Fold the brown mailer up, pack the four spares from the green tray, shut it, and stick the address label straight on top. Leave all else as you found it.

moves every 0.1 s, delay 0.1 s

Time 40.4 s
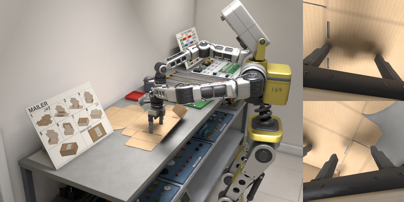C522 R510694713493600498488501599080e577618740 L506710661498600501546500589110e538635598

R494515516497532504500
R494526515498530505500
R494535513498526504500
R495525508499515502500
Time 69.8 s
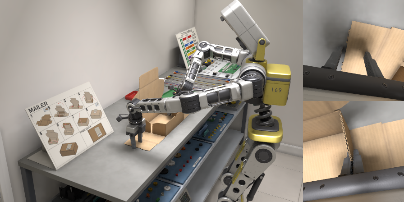C522 R526707702456587523547500588003e578619742 L482710616503600506546494588053e541636579

L505488510
L504479508
L505476511
L507477514
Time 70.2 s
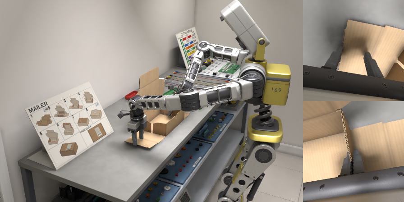C522 R526707702456587523547500588003e578619742 L484704619503600506547493588053e541632577

L508479517501501499490
L509483519
R500502498500500501490 L511488521502500499489
L512495523
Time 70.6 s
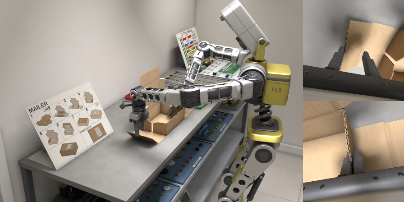C522 R526707702456587523548500588005e578619742 L487695625503600506547493588036e541628577

L514503525501501498495e499498506
R498502497500499500500 L514512524
L512522521
L507529512
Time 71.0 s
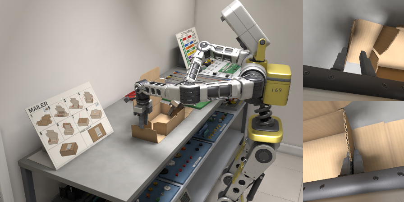C522 R526707703456587524548500588003e578619742 L492691634502600506547493588030e540627580

L501534502
L493540488499500500500
L489526483498500502500
L492512484496500503500
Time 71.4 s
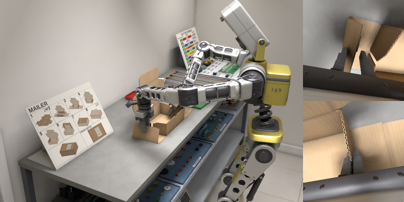C522 R525707702456587523547500588003e578619742 L492701634504600505547494588031e539631581

L493508487496500503500
L496507492
L499505497499500500497
L499500500
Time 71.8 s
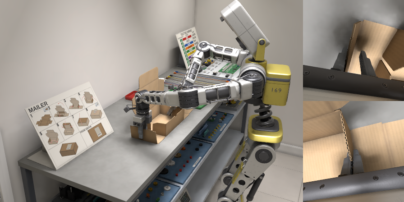C522 R526707702456587523547500588002e578619742 L489706628500600500547500588029e540632581

L499499500500500500472
L499500500
hold
hold
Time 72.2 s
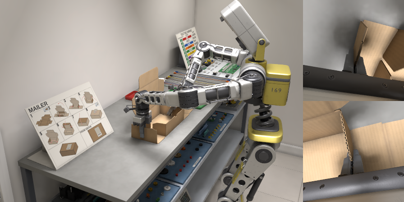C522 R526707702456587523547500588002e578619742 L489705629500600500547500588003e540632581

L500499500
L500492500
L501482502
L502477505e499486500
L504476508
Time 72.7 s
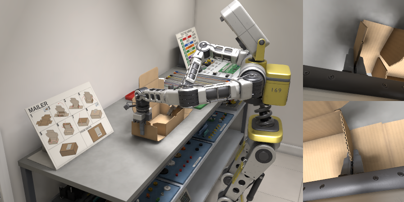C522 R525707702456587523547501588002e578619742 L489699629500600500547500588002e540629580

L506477513
L509478517
L512480522
L514483526
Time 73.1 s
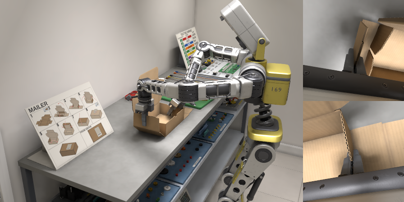C522 R525707702456587523547500588002e578619742 L492690635500600499547501588002e539625581

L515488529
L516493530
L511498521
hold
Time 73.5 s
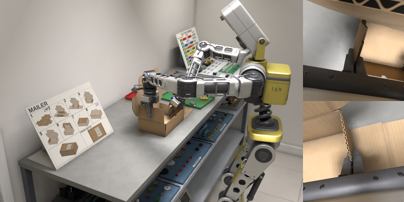C522 R526707702456587523547500588002e578619742 L499685647500600499547501588002e538623587

hold
hold
L500502501501500500528
Le500496500
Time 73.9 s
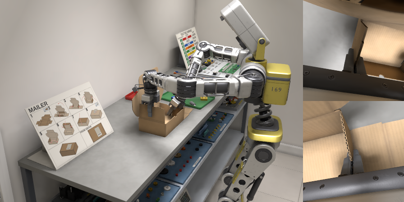C522 R526707702456587523547500588002e578619742 L499685647500600499547500588002e538623587

hold
hold
L501499503501500501507
L503499509504500504500
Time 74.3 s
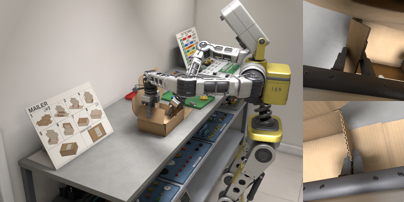C522 R526707702456587523547500588002e578619742 L499685648499600501547500588038e538622587

L505498513507500506508
L506498514508500506500
L507499516507500508506
L509500522508499512500
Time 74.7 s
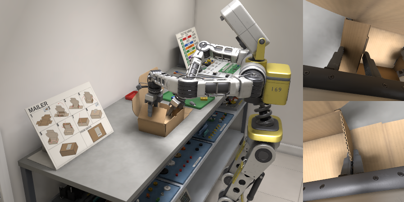C522 R526707702456587523547500588002e578619742 L502684654489599511547496588052e539622583

L510502523509499515500
L509506520508499515500
L508509517507499512500
L507513513505500507500
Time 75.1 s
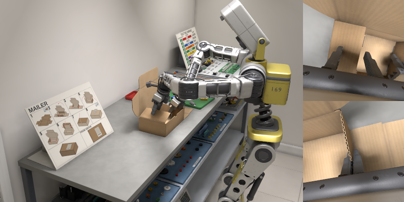C522 R526707702456587523547500588002e578619742 L506686663467592522547495588052e539623581

L503518508501500503488
L497521503497500503500
L493522499496500502480e498506509
L489522493e500507501
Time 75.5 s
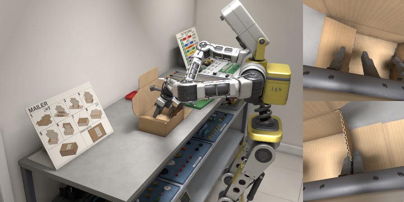C522 R526707702456587523547500588002e578619742 L506693665463591521547499588026e539626584

L487522488499500501480e501509497
L485522483498500502500
L486519483497500501500
L487515484497500501500
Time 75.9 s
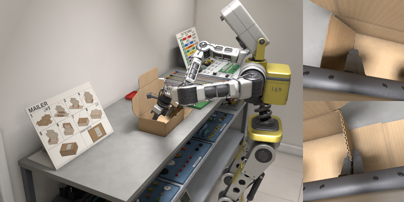C522 R526707702456587523547500588002e578619742 L500703659462591517547503588000e539631583

L487509482498500501500
L485503474
L485499474
L489498482
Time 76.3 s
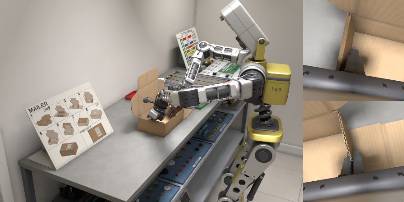C522 R525707700456587523547501588005e577619741 L496705651462591517548503588000e541631578

hold
hold
L494503493
L495510493
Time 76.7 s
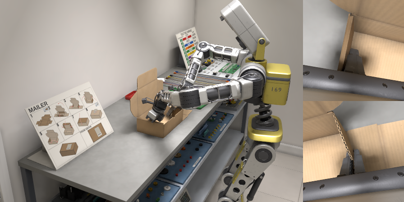C522 R525707701456587523547501588006e577619741 L495705650462591517548504588000e541631577

R503503505 L496518493e500506502
L499527492e500509503
L500529491
L501527492
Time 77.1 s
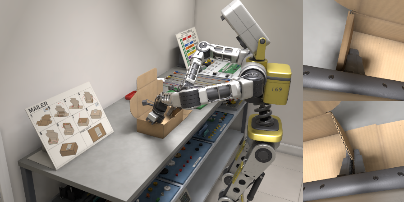C522 R525707701456587524548500588006e577619740 L495708650460591515547506588000e540632579

hold
hold
hold
hold
